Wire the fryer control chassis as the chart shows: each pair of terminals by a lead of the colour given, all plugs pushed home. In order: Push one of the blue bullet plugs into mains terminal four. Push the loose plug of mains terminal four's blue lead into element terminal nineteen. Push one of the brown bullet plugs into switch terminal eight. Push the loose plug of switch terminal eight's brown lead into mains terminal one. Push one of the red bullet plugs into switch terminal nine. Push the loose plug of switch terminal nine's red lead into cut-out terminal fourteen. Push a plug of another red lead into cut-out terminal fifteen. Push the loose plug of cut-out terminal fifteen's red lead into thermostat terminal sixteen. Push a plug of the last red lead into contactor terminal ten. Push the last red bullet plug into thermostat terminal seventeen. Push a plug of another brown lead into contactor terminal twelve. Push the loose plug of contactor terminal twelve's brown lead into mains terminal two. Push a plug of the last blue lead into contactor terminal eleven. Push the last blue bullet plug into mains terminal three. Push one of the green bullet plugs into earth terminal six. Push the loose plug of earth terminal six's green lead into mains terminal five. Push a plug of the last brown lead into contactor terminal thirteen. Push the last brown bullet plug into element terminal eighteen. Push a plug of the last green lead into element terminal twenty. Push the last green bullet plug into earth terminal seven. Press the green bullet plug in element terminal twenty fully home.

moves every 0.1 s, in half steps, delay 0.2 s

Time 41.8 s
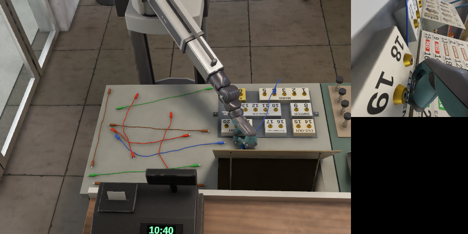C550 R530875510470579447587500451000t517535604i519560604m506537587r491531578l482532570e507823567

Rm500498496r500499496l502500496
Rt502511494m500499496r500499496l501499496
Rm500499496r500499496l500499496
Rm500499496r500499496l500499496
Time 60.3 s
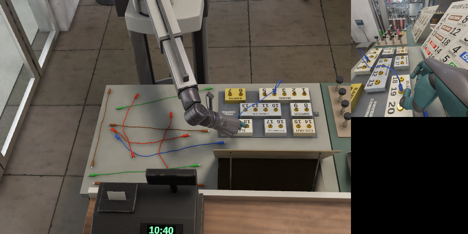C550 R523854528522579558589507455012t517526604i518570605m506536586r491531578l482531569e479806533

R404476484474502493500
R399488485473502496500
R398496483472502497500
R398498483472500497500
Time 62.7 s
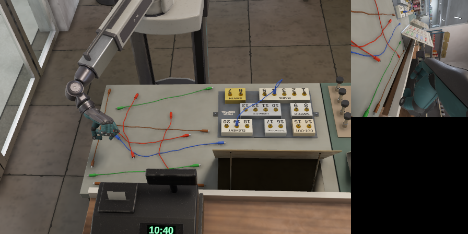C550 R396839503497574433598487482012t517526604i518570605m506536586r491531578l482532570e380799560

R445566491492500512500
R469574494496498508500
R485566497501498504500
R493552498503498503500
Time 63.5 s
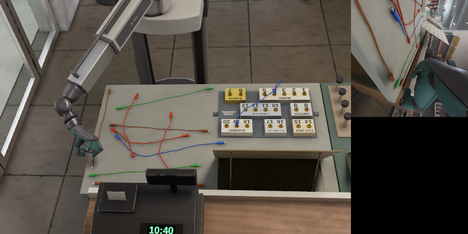C550 R374861499489564424599501485012t517526604i518570605m506536586r491531578l482532570e366818558

hold
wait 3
R502500499
hold
hold
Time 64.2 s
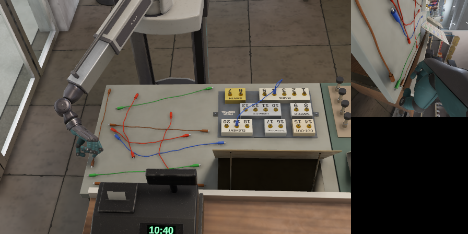C550 R374861499489565425599500485012t517526604i518570605m506536586r491531578l482532570e366818558

R500512497t500501500
R499526496500502500500i500499500
R499538496500504500500t500505498i500495498m500500499r500500499l501500499
R500546497500504500500t500501500i500499500m500500501r499500500l500500501
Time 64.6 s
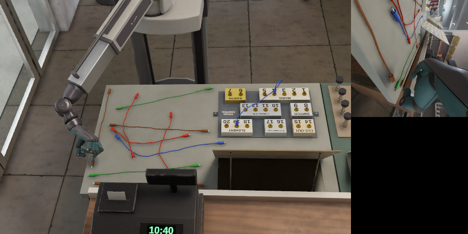C550 R375862499489565425599500485012t517526604i518570605m506536586r491531578l482532570e366819558

R500542497t500501500i500499500m500500501r499500500l500500501
R502534499t500507498i501492497m500499498r500499497l501500499
R500524500t500499500i500499500m500501500r501500500l501501501
R499516498t500502500i500497500m500500499r500500499l501500500
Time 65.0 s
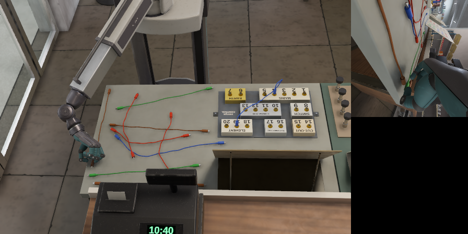C550 R375871498487565425599500483009t518528604i518568605m506536587r491531578l481532570e366827557

R499508498t500497502i499504502m500501502r500500501l500500501
Rt500498501m500500501l500500501
hold
hold
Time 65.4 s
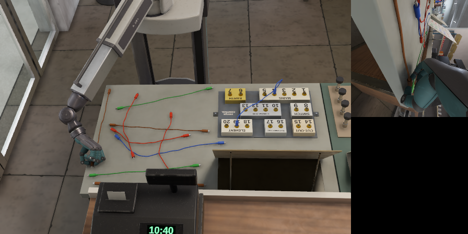C550 R375874498487564425599500483005t517531603i518564604m506536586r491531578l482532570e366830557

R500502500503502500500t500501500i500499501
Rt500505500i500496500
R500502497503500500500
Ri501495499
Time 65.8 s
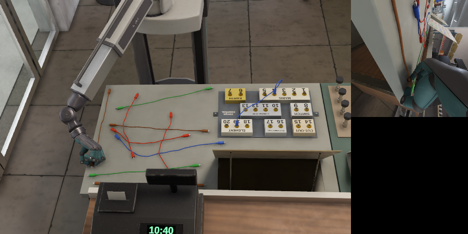C550 R375874498486565426598500482007t517530604i518566605m506536587r491531579l482532570e366830557

R499504498503500500500i501495499
R499504498504500499500t501502500i501495499
hold
R499504498503500500500t500503500i501495499
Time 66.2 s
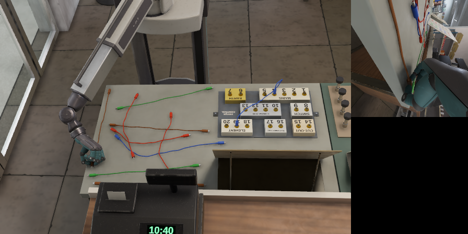C550 R375874498487567427598500482000t517534604i518562604m506536587r491531579l482532570e367829556

Rt500501500i500499500
Rt501502498i501496498m500499499r500500498l501500499
Rt501506495i502492495m500498496r500499496l501499497
Rt501509494i502489493m500498496l502499496
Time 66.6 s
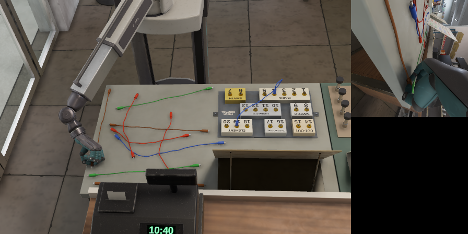C550 R375874498487568428598500482000t517536604i519560604m506536587r491531579l482532570e366828556

Ri502491495m500498496r500499496l502499496
R499500498t501510495i502490495m500498496r500499496l502500496
R500482503498500501500m500498496r500499496l501500496
R501460507497502503500m500499496r500499496l501499496
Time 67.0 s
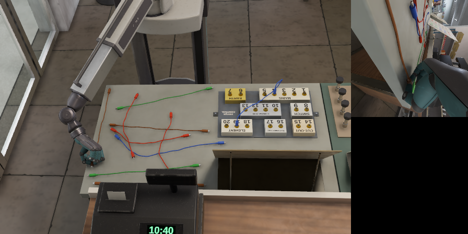C550 R375875498487568428598500482000t518537603i519558603m507534582r492530575l483531566e366829556

R504434507497506500500t501507497i501493497m500499496r500499496l501499496
R506414508497510497500t500503498i500496498m500499496r500499496
R508402506499512496500i501496498m500499496r500499496l500500498
R508398504501514494500t500504497i501495497m500499496r500499496
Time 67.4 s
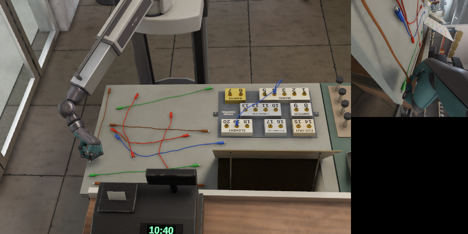C550 R375863500484567427598500479000t518537604i519558604m507532577r492529570l484530560e368821558

R510396502499516493500m500500497r500500496l500501499
R511398501499516493500t501505497i501493497l500501499
R510398502498516491500t501506496i502492496m500501498l500501499
R508398501497516490500t501508496i502491495m500501498r500500497
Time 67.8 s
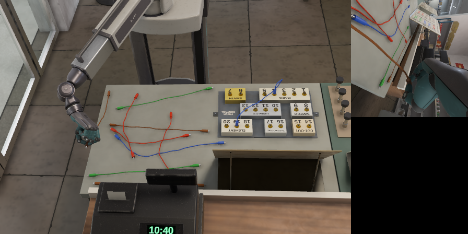C550 R377841501479568430595496468000t518537604i519559604m507531572r492528567l483530558e373802563

R508398501497518490500t501509495i502491494m500501498
R508396501495520488500t501510494i501490493r500501498
R510398502496518485500r500501498
R514400501496518485500t501512494i502489494
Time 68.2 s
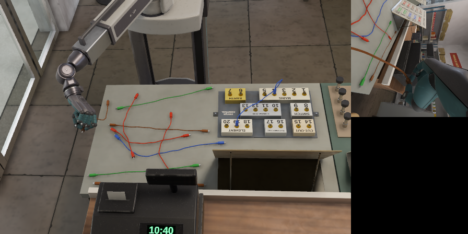C550 R379821502475569431590490457000t518537604i520558604m507532570r492528565l483531556e378784566

R531406503494516484500
R552418503497512481500
R572438500501510479500
R590454498501508476500
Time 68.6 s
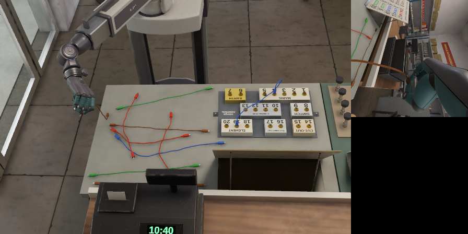C550 R384796503474570433580477445000t517537604i519558604m507533570r492529564l483531556e384768571

R597464501502506475500
R597470501504504473500
R597472501505504472500
R598472502505504472500
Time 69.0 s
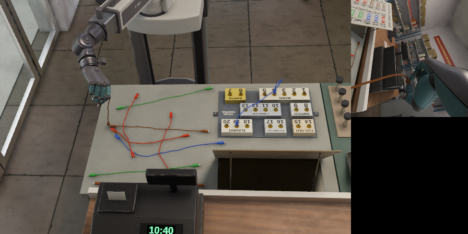C550 R404786503483575436571465440000t517537604i519558604m507533570r492529564l483531556e399760573

R598476505507502471500
R598478505507502471500
R599482504507502471500
R600484505509502470500
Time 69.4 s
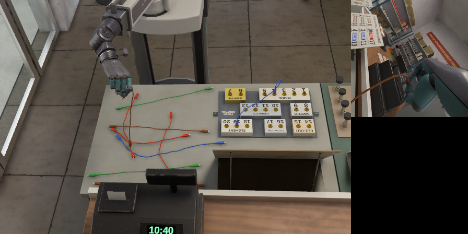C550 R427780504498580440560453435000t517537604i519558604m507533570r492529564l483531556e413756574

R598484505510502468500
R598484505511500470500t502512492
R600488505511500470500
R599496504514500470500
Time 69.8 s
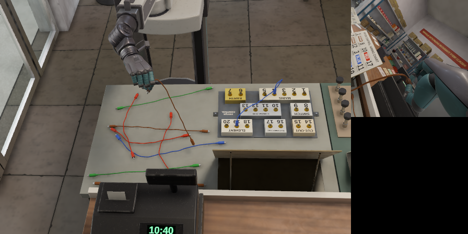C550 R447777506513583445549447431000t517537604i519558604m507533570r492529564l483531556e428755574

R595518502518500472500
R587540498521502472500
R577558493525504474500
R571566488528504474500
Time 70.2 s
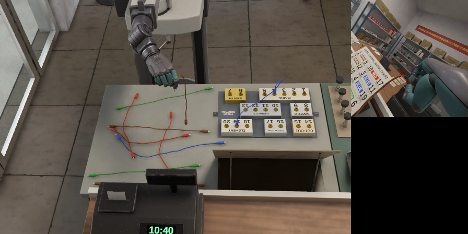C550 R473778507533584456535446423000t517537604i519558604m507533570r492529564l483531556e442756573

R574558480526504475500
R582546471525504477500
R587524464521504478500
R590508462516504479500
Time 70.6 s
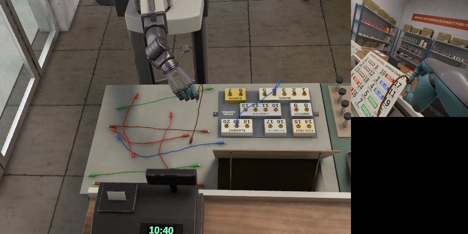C550 R491792504548583472522457412000t517537604i519558604m507533570r492529564l483531556e453765567

R593498465515502480500
R597494469515502480500
R597492476513502481500
R595492483512500483500
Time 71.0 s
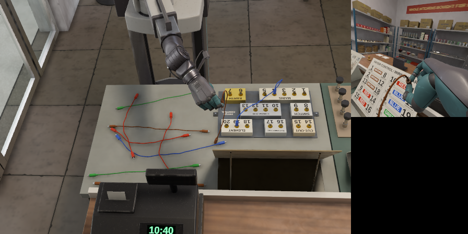C550 R513794497560578481514467407000t517537604i519558604m507533570r492529564l483531556e468767556

R585494487510500484500
R572494490510500487500
R560494491508500491500t503511493i502491495
R552496493506500492500t502507495i501495497
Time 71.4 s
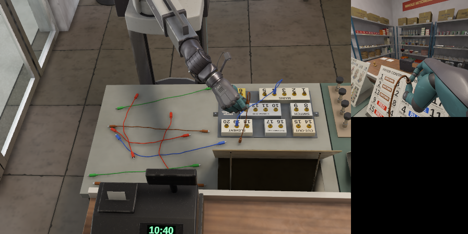C550 R532792494568572487510473404000t517537604i519558604m507533570r492529564l483531556e484767549

R545496494506500492500t501506497i500496498
R543496496505500493500
R543498496505500493500
R543502498505498493500
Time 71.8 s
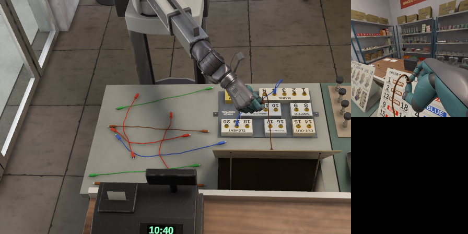C550 R546791492573568492508479403000t518537604i519559604m507533570r492529564l483531556e494767546

R539508507505498496500
R530514514503498497500
R515522524504498499500
R500528531506498501500
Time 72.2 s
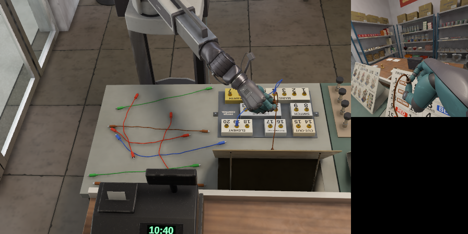C550 R555792493575565494509482402000t518537604i519559604m507533570r492529564l483531556e502768545

R493530532504498502500
R491530533504498502500
R489532537504498502500
R488536541505498503500
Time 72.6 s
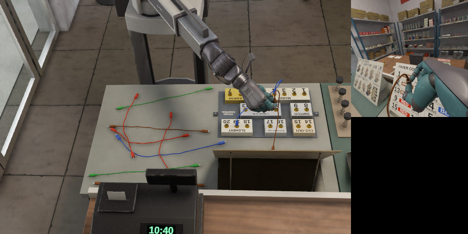C550 R556799500575566498510485402000t518537604i519559604m507533570r492529564l483531556e503772550

R485546551505498503500
R486552558508496504500
R491534539
R495512512t502507496i502493496
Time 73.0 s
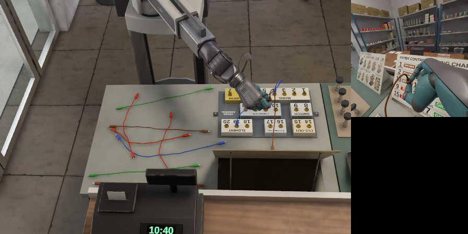C550 R554808511574567501512489401000t518537604i519559604m507533570r492529564l483531556e500778558

Rt502506497i501494497
hold
hold
Ri501495497
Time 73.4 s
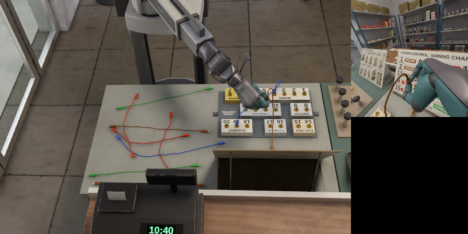C550 R553811515573568503513491401000t518537604i519558604m507533570r492529564l483531556e499781562

hold
R496498498
hold
hold
hold
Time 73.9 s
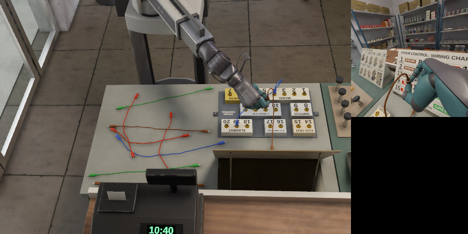C550 R553811514573568503513491401000t519537604i519558604m507533570r492529564l483531556e499781562

R510526531504496502500
R524554561507492505500
R545558564507490505500
R564550556508486504500t500506496
